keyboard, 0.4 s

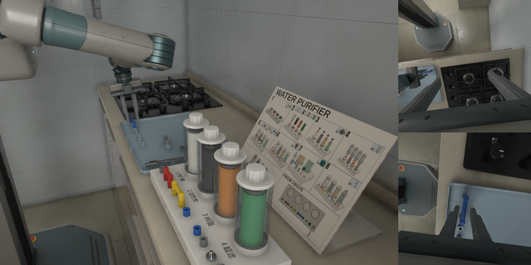R -292 482 1249, 9 100 3, 93 -10 36, 30. L -472 81 1531, 0 100 0, -38 0 93, 128. Base. Camera 532, 0 40 91, 100 1 0

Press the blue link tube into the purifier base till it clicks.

R> d1 f5
